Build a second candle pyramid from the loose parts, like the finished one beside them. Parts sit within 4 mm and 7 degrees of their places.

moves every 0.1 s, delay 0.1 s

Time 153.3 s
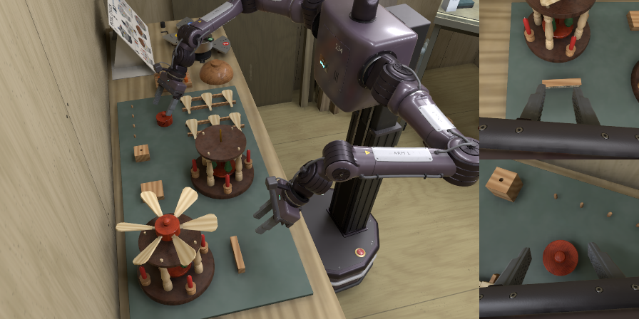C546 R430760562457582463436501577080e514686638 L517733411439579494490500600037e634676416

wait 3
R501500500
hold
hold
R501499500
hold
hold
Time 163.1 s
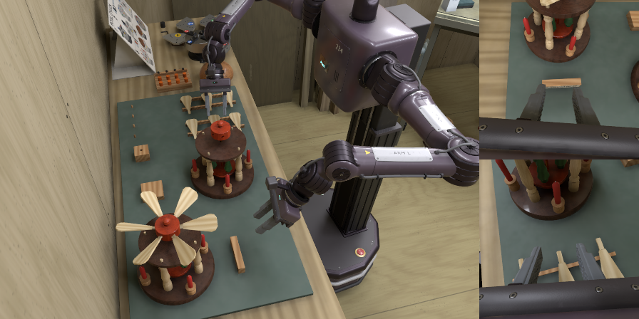C546 R484755546506577437400501492048e523679649 L517733411439579494490500600037e634676415

R498522517500491500500
R500511509500495500500
R501503503
hold
hold
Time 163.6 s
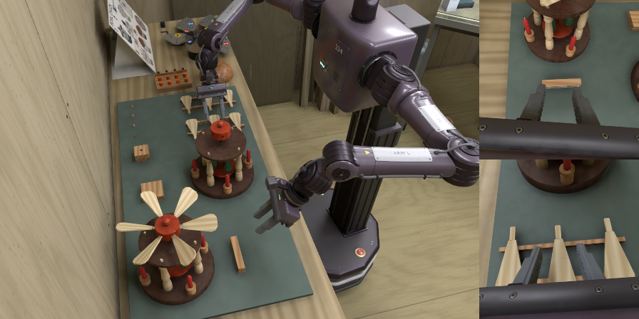C546 R482765553515576437403500477048e521681647 L517733411439579494490500600037e634677415

hold
hold
R500499499
hold
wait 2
R502508500
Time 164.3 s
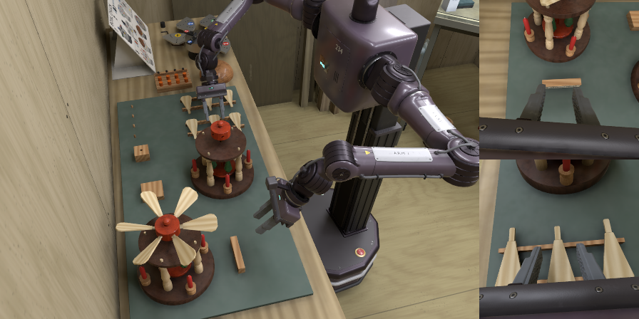C546 R482765553515577437403500478048e521681647 L517733411439579494490500600037e634677415

R502516500
R502518500
R501515500
R501509501
hold
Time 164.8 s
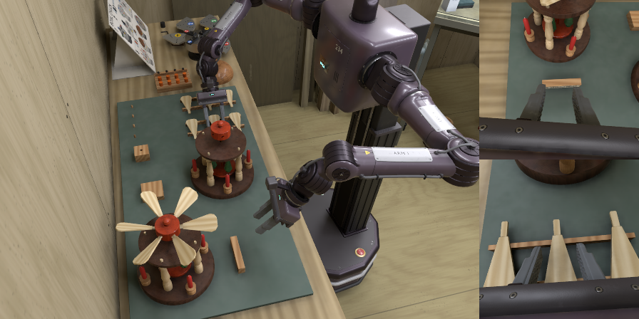C546 R482773553515577437403500478048e520683645 L517733411439579494490500600037e634677415

hold
R502499501500500501460
R501499501500500501460
R501499500500499500460
hold
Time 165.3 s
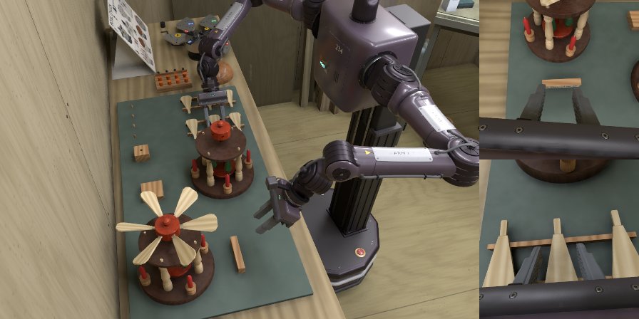C546 R483773553514577437403499478046e520683646 L517733411439579494490500600037e634677415

R501499500500500500462
hold
hold
R501500501
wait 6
R501500501
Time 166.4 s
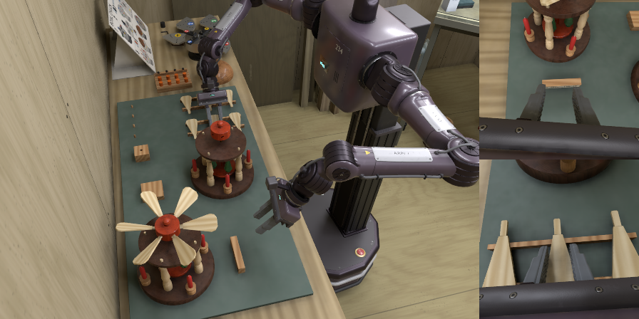C546 R483773553514577437403500477030e519683645 L517733411439579494490500600037e634677415

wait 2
R501489500
R501476498500500502500
R501464490500500506500
R502457482500499510500
R502454478500499513500
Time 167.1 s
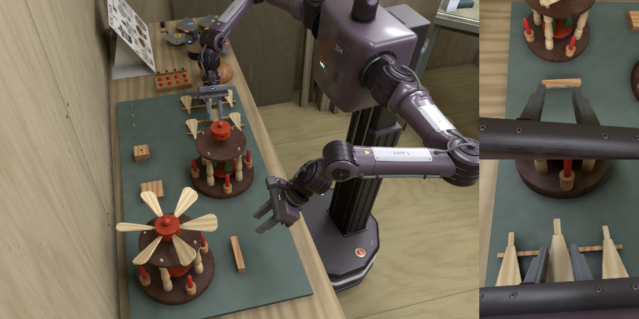C546 R483762550510578438403494477030e522681648 L517733411439579494490500600037e634677415

R501453476500499513500
R502454475500499513500e496487496
R502455473500499513500
R503457470501499513500
R503461466501499514500
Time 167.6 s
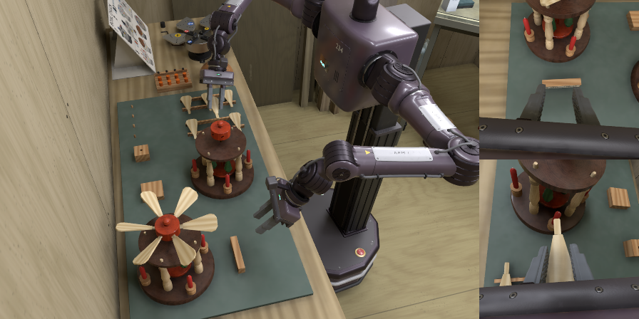C546 R483737536491578438408470475030e521674647 L517733411439579494490500600037e634676415

R504468462500499513500
R505477462500500512500
R504484468500500509500
R503489477499499506500
R502494489499500504500
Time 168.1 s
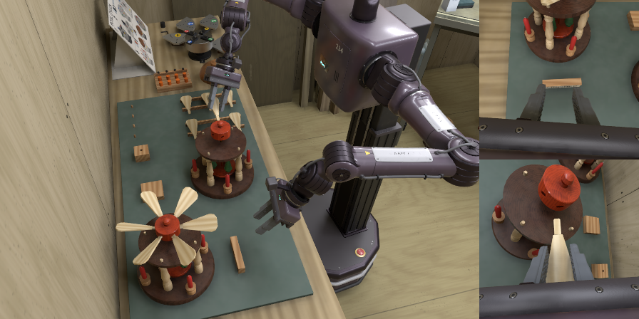C546 R485723516476575439416452474030e511669634 L517733410439579494490500600037e634676415

hold
R501499502500500500500
hold
hold
R500499500500499500500
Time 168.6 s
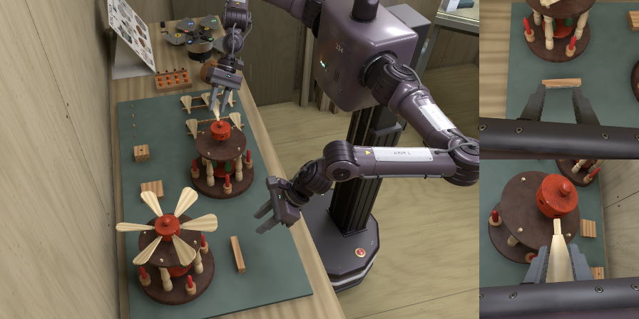C546 R485722514474574438417450474030e509668632 L517733411439579494490500600037e634676415

R499499498500499499500
R500499497500499499500
R502500497e497497493
R502500497e497497493
R502500497e497499494
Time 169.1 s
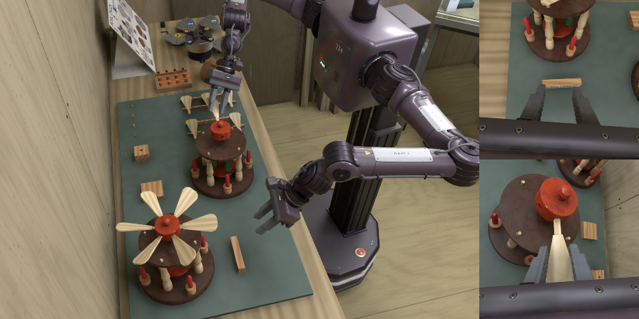C546 R485722512476575438417451473030e508668630 L517733411439579494490500600037e634676415

Re498500496
hold
hold
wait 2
R501499502
hold
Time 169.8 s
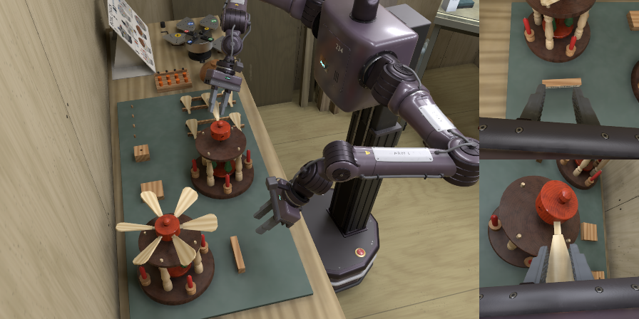C546 R486722512476575438417451473030e508667629 L517733411439579494490500600037e634676415

hold
R502500498
R503501493
R503501491500501500500
R503501493500502501500
R504500498500505501500
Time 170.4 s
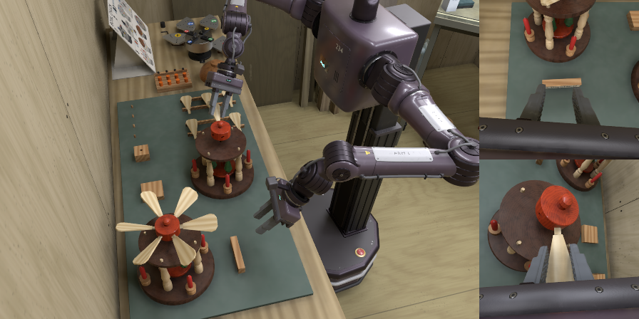C546 R486723508475575439417451473030e506667626 L517733411439579494490500600037e634676415

R506499502500508500500
R507499503500512500500
R508500503500515500500
R509499502500517500500
R510499502500518500500
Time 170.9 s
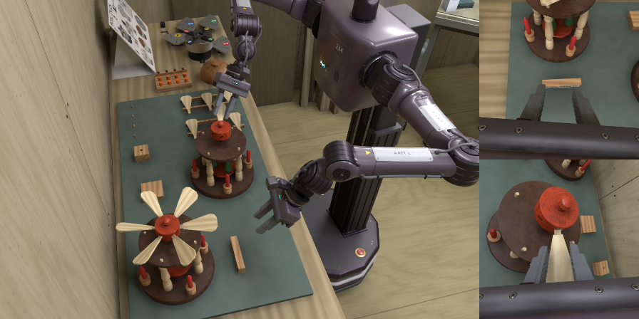C546 R490723509463575445413451491030e504665621 L517733411439579494490500600037e634676415

R510499501500518500500
R510500500500517500500e494483462
R510499499500517500500e498476458
R509499499500518500500e502473455
R509499499500518500500e506472453
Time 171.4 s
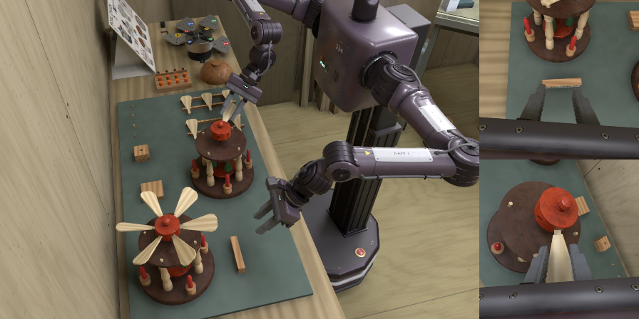C546 R495723508447575460415451520029e501657603 L517733411439579494490500600037e634676415

R509499498500518500500e510472453
R509500497500518499500e515474454
R509500497500518500500e519475457
R508499497500517500500e522476460
R507499497499515500500e523479466
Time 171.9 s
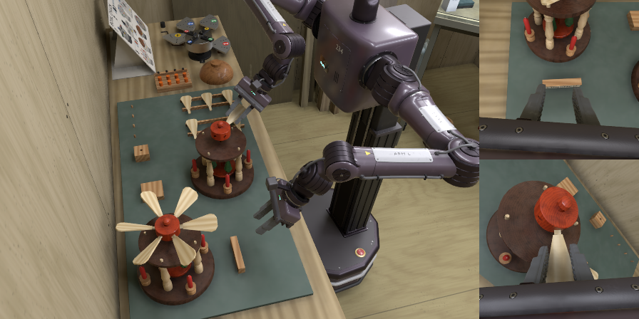C546 R499723506437575480427450546029e508642578 L517733410439579494490500600037e634676415

R505499498499512500500e519486474
R504499499500508500500e513492482
R502499501500504500500e507497490
hold
hold
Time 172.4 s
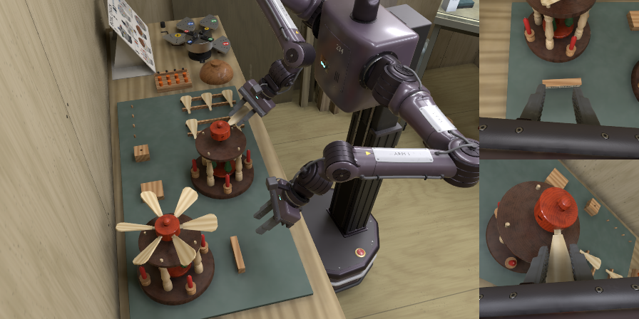C546 R501723504434575491436450558029e517634566 L517733411439579494490500600037e634676415

hold
hold
R502499501500500500514
hold
hold
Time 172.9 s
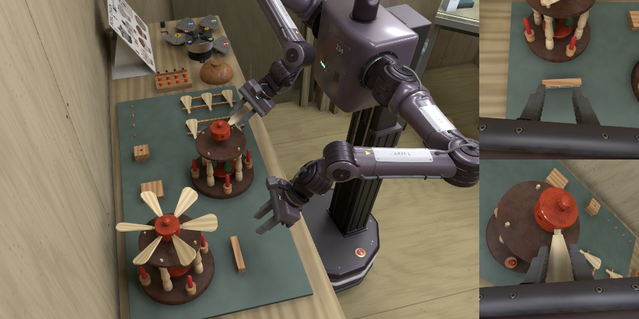C546 R501723504434575491435450558029e517634566 L517733411439579494490500600037e634676415

hold
hold
hold
R504490498e508491499
R507479497499499499505e516479504
R506469507498495497500e517467528
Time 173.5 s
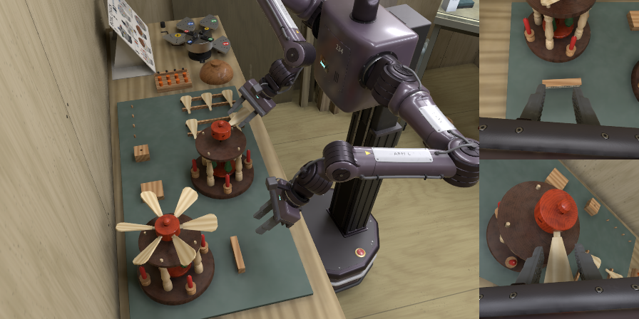C546 R501721504434575491435451558043e518632566 L517733411439579494490500600037e634676415

R503464520497490495500e510468556
R500466530496487494500e499483574
R499472533495486493500e493501580
R498489532495485492500e490517577
R499507530496485492500
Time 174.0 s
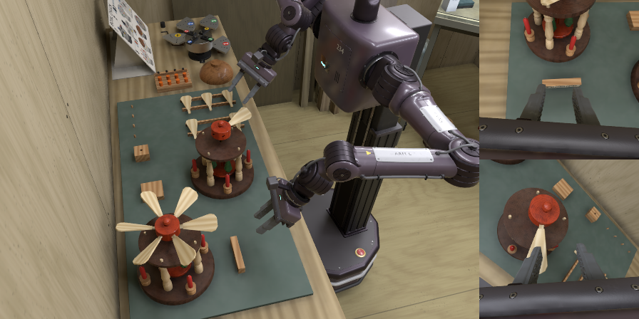C546 R503704514444579475422460547048e522621597 L517732411439579494491500600037e634676415

R500523529496485492500
R501533528495485493500
R501539529495485493500
R501542528496486493500
R501543527496487493500
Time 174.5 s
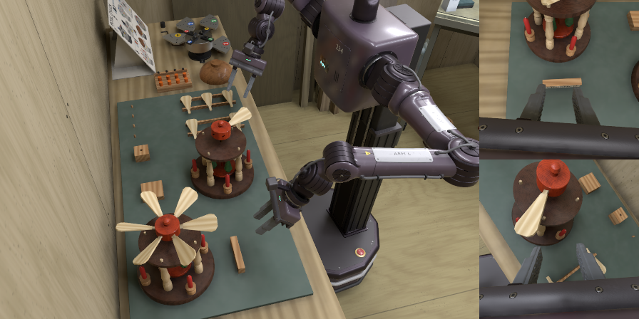C546 R502717529467583455406476525048e518644633 L517733410439579494490500600037e634676415

R501543526496487494500
R501543525496486494500
R501544526496486494500
R500543526496487494500e519531519
R501543526496487494500
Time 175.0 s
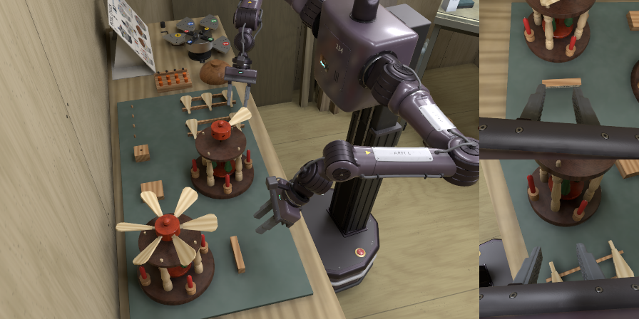C546 R502742543490581443401489502048e529669653 L517733411439579494490500600037e634676415

R501541525496487494500
R501537522496488495500
R502529518497491496500
R502520513498493497500
R501510507e495503497
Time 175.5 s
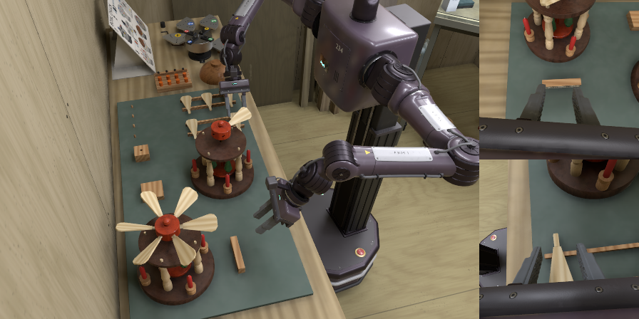C546 R502763555512577437402499480048e533676656 L517733411439579494490500600037e634676415

R501503503e499505499
Re499501500
hold
hold
hold
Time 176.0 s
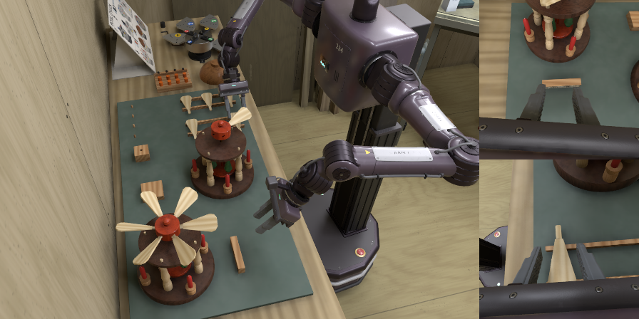C546 R503765557515576437403500477048e532677656 L517732411439579494490500600037e634676415

hold
R500499499
hold
hold
hold
R501508500
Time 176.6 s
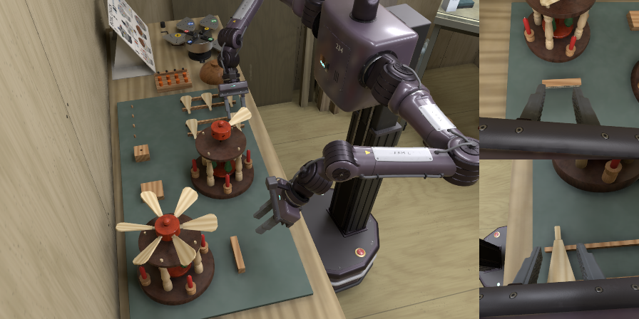C546 R502765556515576437403500477048e532677656 L517733411439579494490500600037e634676415

R501515499500499500500
R502517500
R501514501
R501508501
R501502501
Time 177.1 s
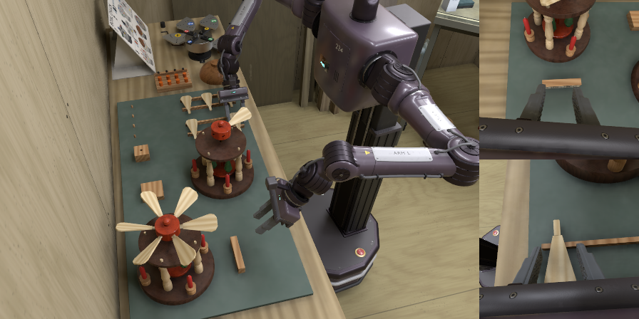C546 R502773556515576437403500476048e528678653 L517733411439579494490500600037e634676415

hold
R501499501500500500460
R501499500500500500460
R501500500500500500460
R501500501500500500460
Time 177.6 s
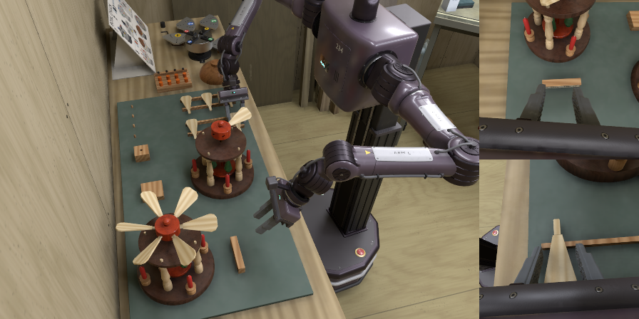C546 R503773556515576437403500477039e528678653 L517733411439579494490500600037e634676415

R500499501500500500469
hold
hold
R501500501
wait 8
R502500501
hold
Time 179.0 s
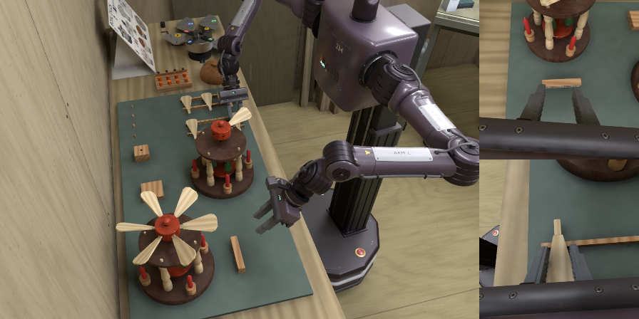C546 R503773556515576437403500477029e528678653 L517733411439579494490500600037e634676415

hold
hold
R500488499500500501500
R499475496500500502500
R495463488500499507500
R491456479499498511500
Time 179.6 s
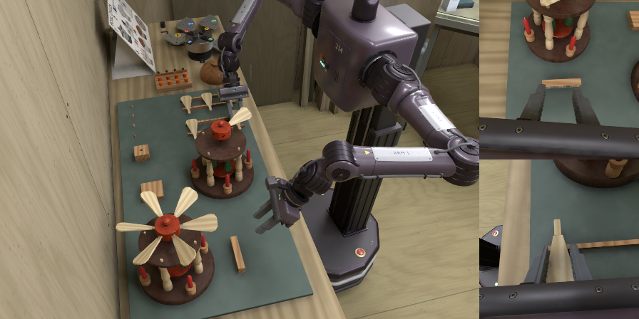C546 R502768555514577437403499477029e530678655 L517733411439579494490500600037e634676415

R489453474499498513500
R488453473499498514500
R487453472499498514500
R487455470499498514500
R486458467499498514500e479481482
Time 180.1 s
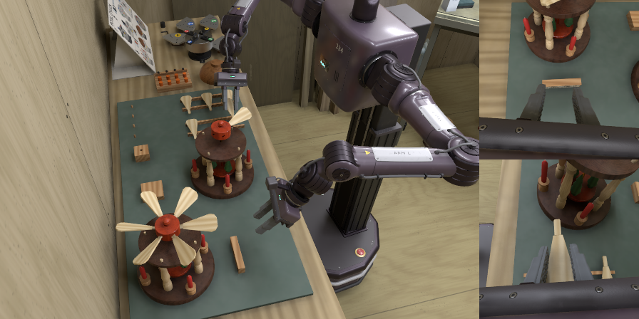C546 R496743542498577437407476473029e528674653 L517733411439579494490500600037e634676415

R484463463499498514500
R483470460499498514500
R484478460498498513500
R487485467498498510500
R491490477499499507500
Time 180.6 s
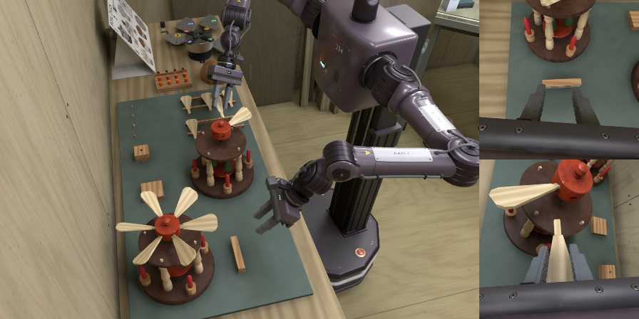C546 R487725521481573435417452470029e515664639 L517733411439579494490500600037e634676415

R496494489
R500497498500500502500
R500499502
hold
hold
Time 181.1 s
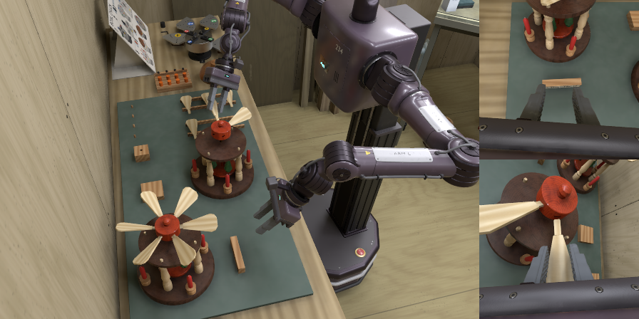C546 R484722514476572434421446470029e512662634 L517733411439579494490500600037e634677415

hold
hold
R500500502
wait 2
R501499502
hold
R501499500
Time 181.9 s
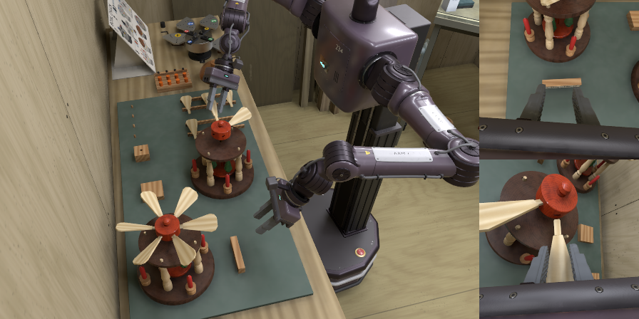C546 R484723515476572434421446470029e512662634 L517733411439579494490500600037e634677415

R502499498
R502499497
R502499497
R502499496
R502500497
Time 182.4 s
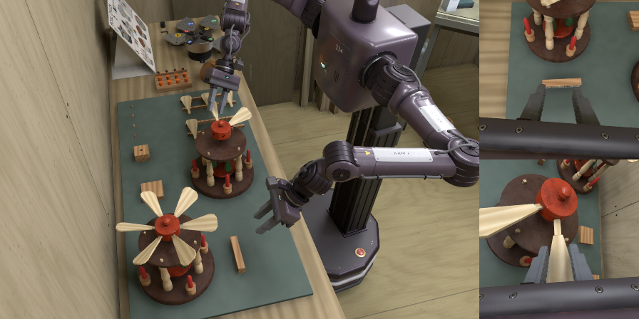C546 R485722513476572434421446470029e511662633 L517733411439579494490500600037e634677415

R502500498499500500500
hold
hold
hold
hold
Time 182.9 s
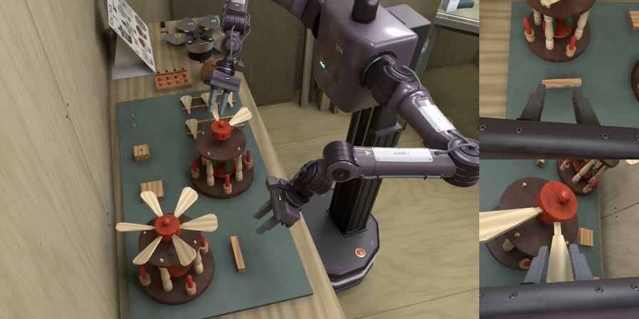C546 R485723511476571434421446470029e510662631 L517733411439579494490500600037e634677415

R502500497
R504500493501500500500
R504500491
R504500492501501501500
R504500497501505500500
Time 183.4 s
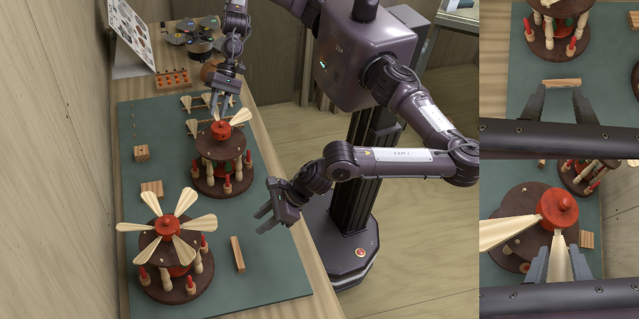C546 R486723508476572435421447470029e508661628 L517733411439579494490500600037e634677415

R504499501501509498500
R506499504500512497500
R507499504500515497500
R509499503501518498500e494487479
R510499502501519499500e493484473
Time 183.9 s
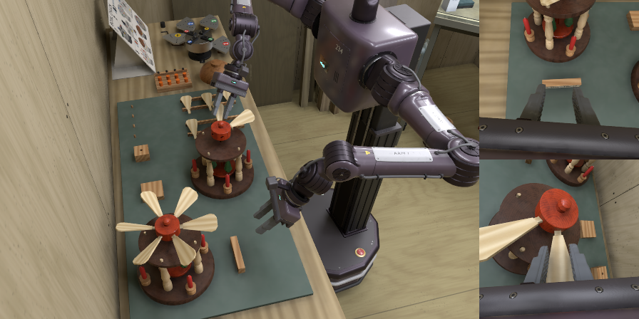C546 R489723508466574442414450487029e506659623 L517733411439579494490500600037e634677415

R510500500500518499500e493486469
R510500500500518500500
R510499500500519500500
R510499499500519500500
R510499498500519500500e506476450
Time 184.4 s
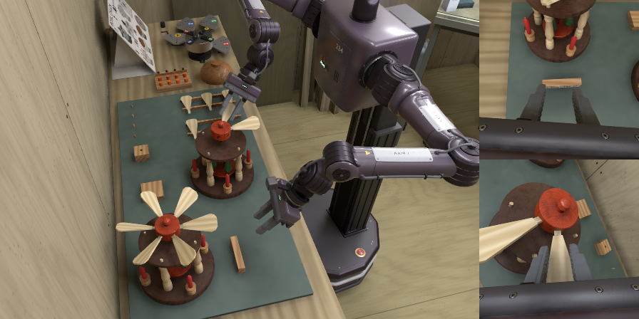C546 R494723508449575458415451517029e503650605 L517733411439579494490500600037e634676415

R510499497500519500500e515466449
R510499497500519500500e521467449
R509499497500519500500e524471453
R508500497500518499500e525478458
R507500497499516499500e523485464
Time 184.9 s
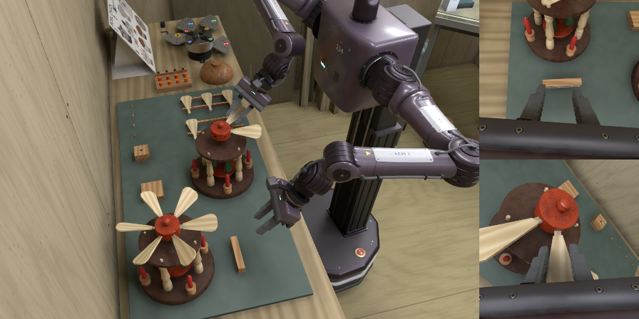C546 R499723505437575479426451546029e512635578 L517733410439579494490500600037e634676415

R506500498499513500500e518491472
R504500499500509500500e513495480
R502499500500505500500e507498489
hold
hold
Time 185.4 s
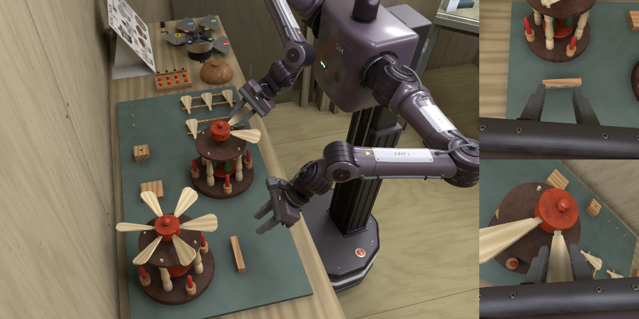C546 R501723504434575490435451559029e521629565 L517733410439579494490500600037e634676415

hold
hold
R502499501
hold
hold
hold
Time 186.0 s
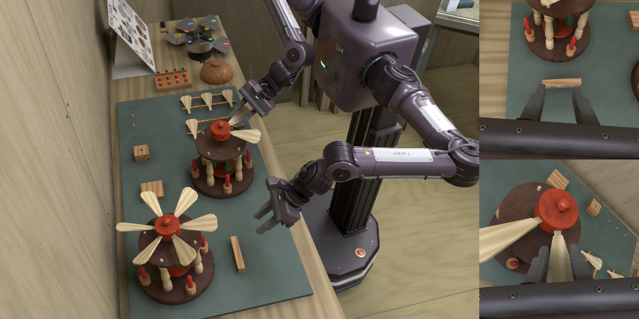C546 R501723504434575490435451558029e521629565 L517733411439579494490500600037e634676415

R501499502500500500514
hold
hold
hold
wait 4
R503489498499499500505e509491501
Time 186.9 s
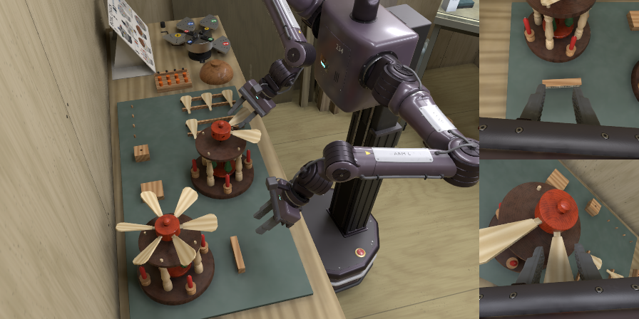C546 R501723504434575490435451558043e521629565 L517733411439579494490500600037e634676415

R504478496499498499500e512484508
R495472507498493497500e496488536
R481473521497488494500
R473485529495485492500
R472500530495484492500
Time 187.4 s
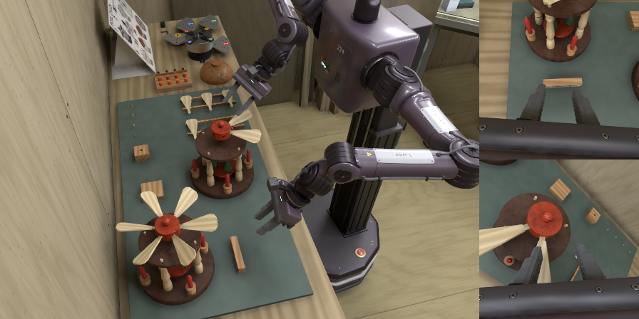C546 R497711507441578479425457551048e520624581 L517733410439579494490500600037e634676415

R475515528495484492500
R477524525495484493500
R479531524495484493500
R480536524495484493500e500540550
R479539525495484493500e502542541
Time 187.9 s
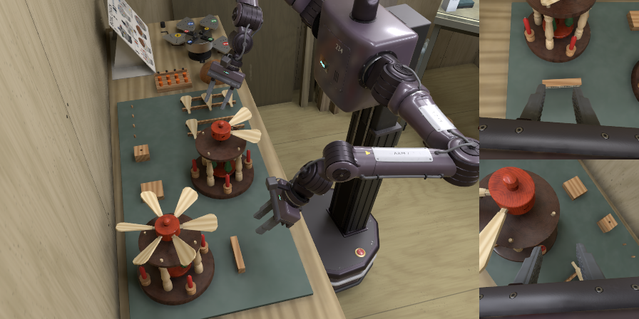C546 R483723522463582457408474529048e512641620 L517733410439579494490500600037e634676416

R479540525495485493500e501547533
R480540525496485493500e501540523
R480540525496484493500
R480539524495484493500e498527506
R481539524495485493500
